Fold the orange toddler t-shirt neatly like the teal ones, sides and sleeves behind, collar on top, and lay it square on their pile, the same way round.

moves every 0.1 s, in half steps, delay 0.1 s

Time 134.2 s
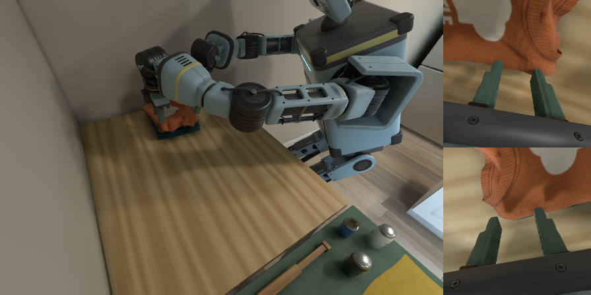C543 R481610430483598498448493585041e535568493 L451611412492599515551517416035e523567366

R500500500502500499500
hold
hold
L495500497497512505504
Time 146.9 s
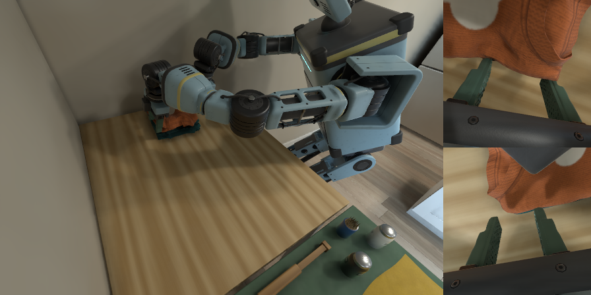C543 R483609430483599499448492585041e535568493 L446620412480598509551518416060e523571366

L501512502483502490500
L501512502485500490500
L502510499490500494500
hold
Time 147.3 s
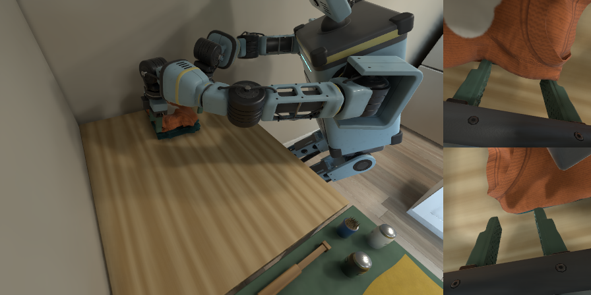C543 R483609430483599499448492585041e535568493 L447621413487599499550505414060e521569376

hold
hold
L500508500499500498500
hold
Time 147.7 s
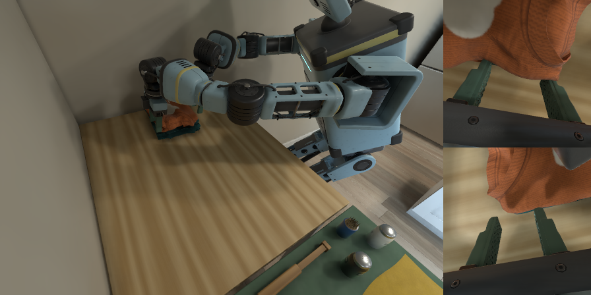C543 R483609430483599499448492585041e535568493 L447621412487599497550504413060e521569376

hold
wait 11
L501508502500500500505
L499508504500500500509
L498508507
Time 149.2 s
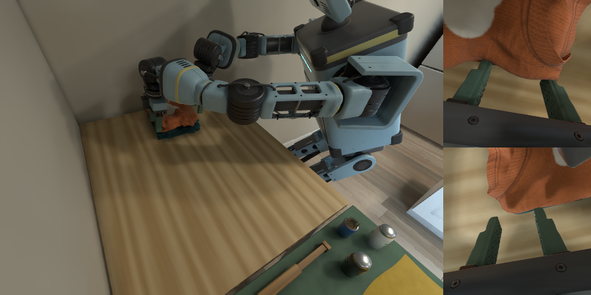C543 R484609430483599499448492585041e535568493 L447621413487599497550504413062e521569377

L498508507499500498505
L496508509
L496508509502502499505
L496508509
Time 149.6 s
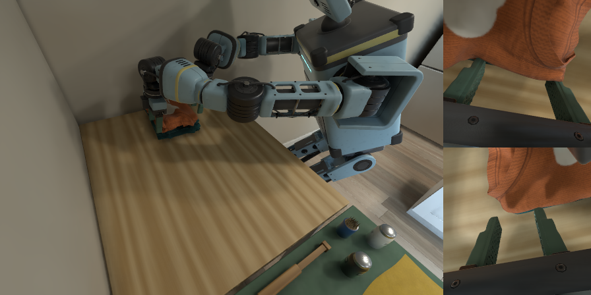C543 R484609430483599499448492585041e535568493 L446621413488599497550503414074e521569380

L496508507500500500505
L496508509
L496508509502502501505
L498508507502502501500
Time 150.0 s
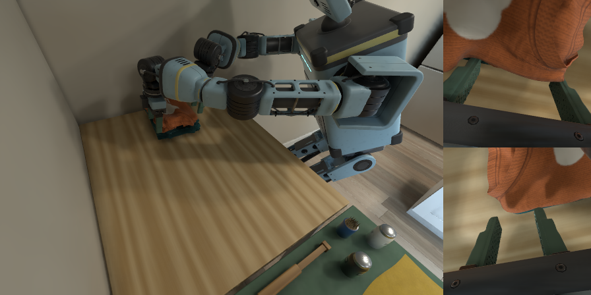C543 R484609430483599499448492585041e535568493 L446621414489599496550502413084e521568382

L499506504502500499505
hold
hold
hold
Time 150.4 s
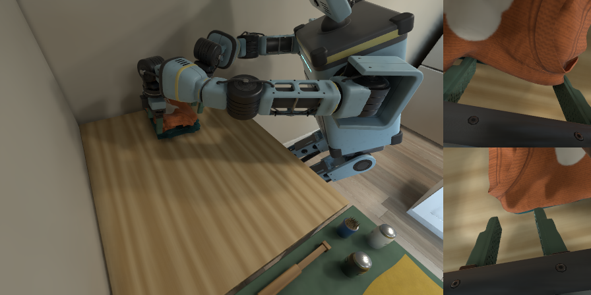C543 R484609430483599499448492585041e535568493 L445622415488599497549503413094e521569382

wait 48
L498500501
L498494501
L499486498
L501476496500500500490
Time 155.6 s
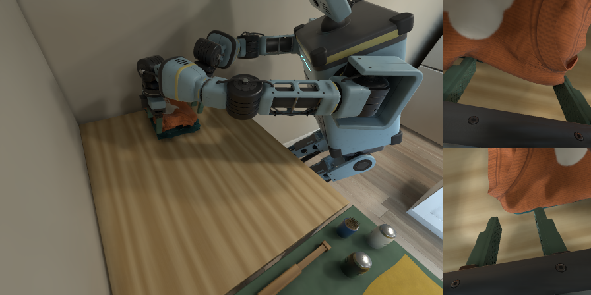C543 R483609430483599499448492585041e535568493 L445621415489599497549503413094e521568382

L504466491
L506462486500500500490e501478475
L511462480498500501490
L515464479500500500476
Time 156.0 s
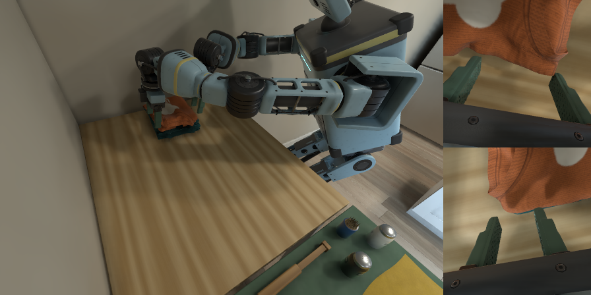C543 R483609430483599499448492585041e535568493 L446614412488599497549503413077e521565379

L516470481
L514480482500500500500
L509490489
hold
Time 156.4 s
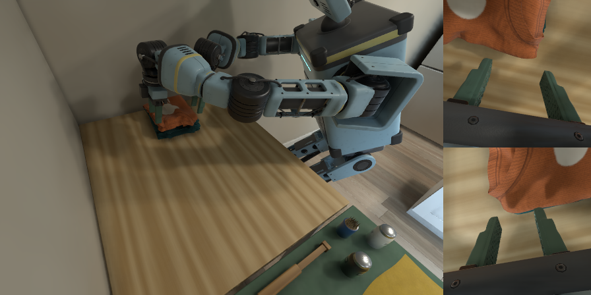C543 R483609430483599499448492585041e535568493 L449608408488599497549504413060e522563371

hold
hold
R502490499500500500508 L504490499500500500505
R504478499500500500520 L507478496500500500514
R504466499 L509466495
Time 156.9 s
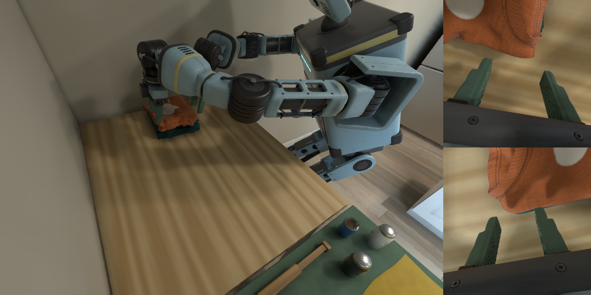C543 R483608430483599499448492585049e535567493 L450607408488599497549503413060e522562370

R504460499500500500515 L511460495500500500512
R506452500 L514452492
R508446500500500500516 L516446489500500500511
R508444498e502460501 L516442489
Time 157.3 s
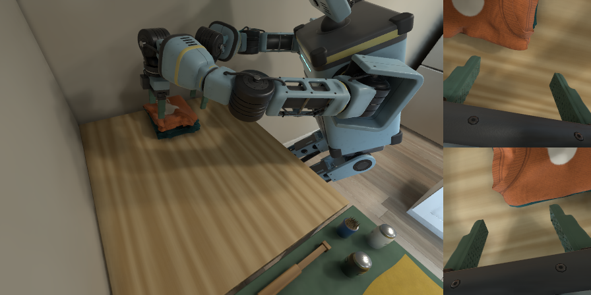C543 R485600430483599498448492585076e535563493 L452598407488599497549503413085e523559367

R506446500500500500513e502456499 L516444491500500500509
R504450501e504464499 L514450492
R504456501500500500507e504466499 L512456492499500498504
R506464498e505466496 L509464495e500486500
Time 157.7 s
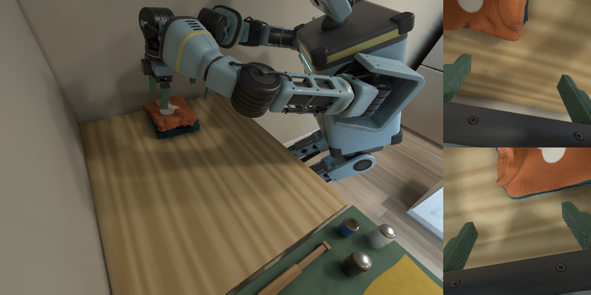C543 R486588430483598498448493585103e535554493 L456586405488599497550504413106e524553364

R504476499e503474497 L508476498e501484498
R502486499e501488498 L504488499
Re500496500
L500502500500500500500
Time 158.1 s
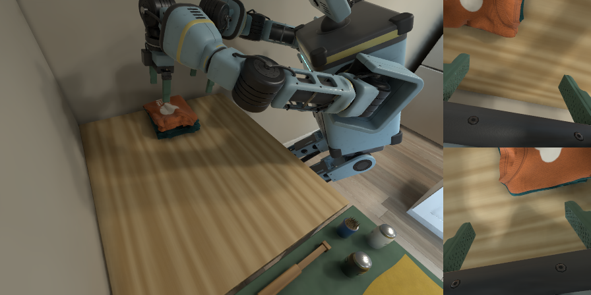C543 R487581429483598498448492585110e536549493 L457580404488599497550503413110e524549363

L500500500
hold
B500500501
B500500508
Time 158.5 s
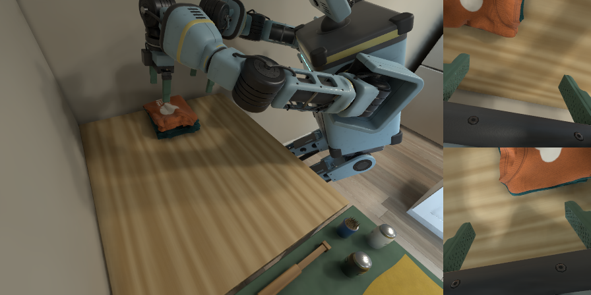C543 R487581429483598498448493585110e536549493 L457580404488599497550503413110e524549363

B500500522
B500500538
B500500551
B500500561
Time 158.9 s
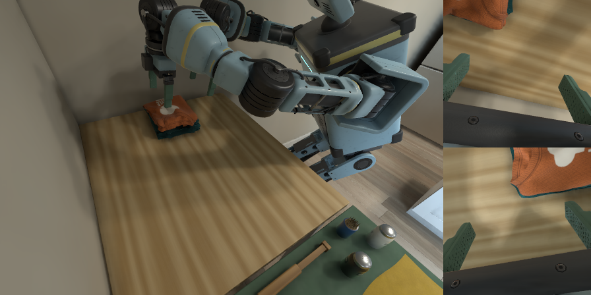C543 R488582421483598497443493582110e533549487 L460580393488599496555503416110e530549357

B500500567
L500500500 B500500570
B500500569
B500500563
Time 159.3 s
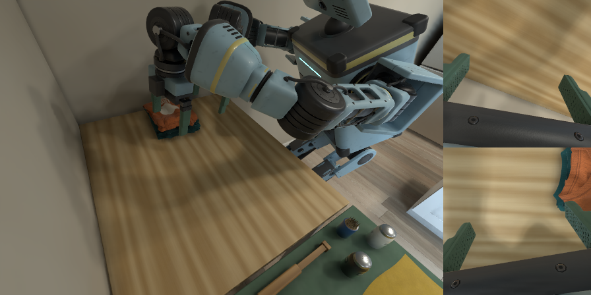C543 R496582393484599494428493569110e527549467 L474580361489599494571503429110e550549339

B500500555
B500500544
B500500530
B500500514
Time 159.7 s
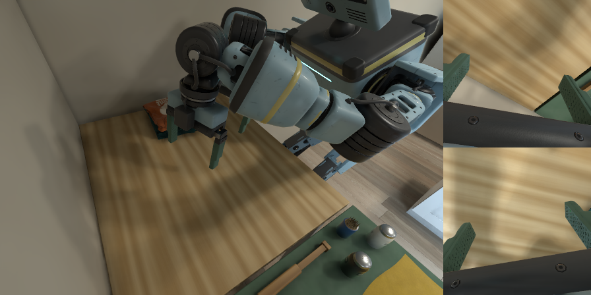C543 R507582371485598491417492555110e525549449 L491580335490599493582504442110e569549327

hold
hold
hold
hold
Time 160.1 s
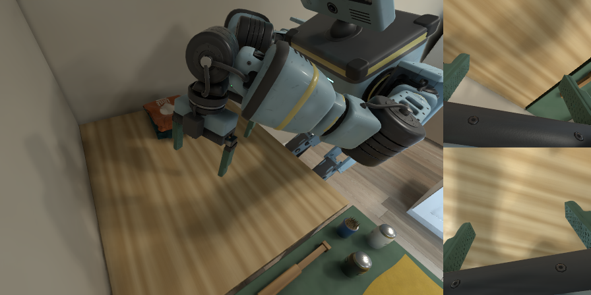C543 R509582368485598491416492553110e525549447 L494580332491599492583504444110e572549325

hold
hold
hold
hold
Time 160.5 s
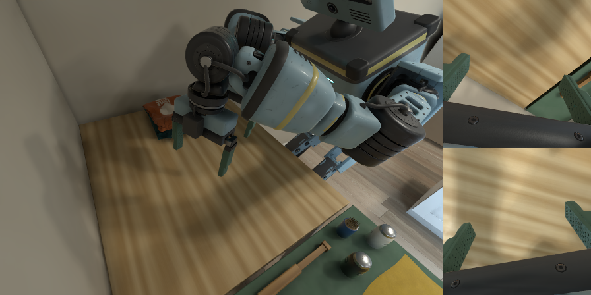C543 R509582368485598491416493553110e524549447 L494580332491599492583503444110e572549325

hold
hold
hold
hold
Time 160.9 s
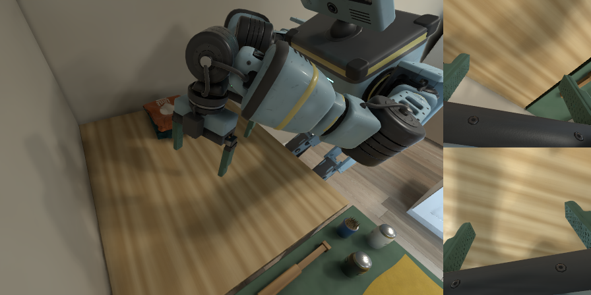C543 R509582368485598491416493553110e525549447 L494580332491599492583503444110e572549325

hold
hold
hold
hold
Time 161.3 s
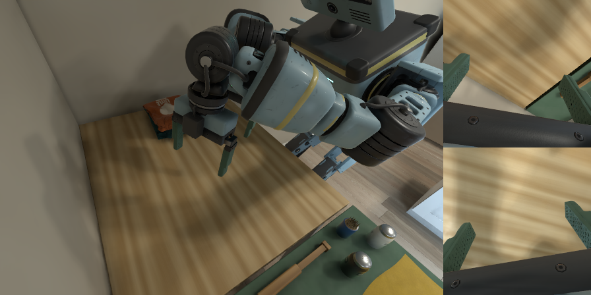C543 R509582368485598491416493553110e525549447 L494580332491599492583503444110e572549325

done
